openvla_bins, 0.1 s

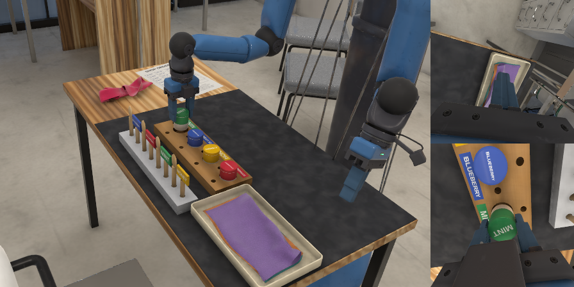R -105 -89 1395, -6 83 55, -84 25 -47, 47. L 279 107 951, -35 90 27, -65 -3 -76, 0. Base. Camera 790, 6 -83 -56

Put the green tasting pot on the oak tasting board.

128 129 129 128 128 128 114 128 128 128 128 128 128 0 128 128 128
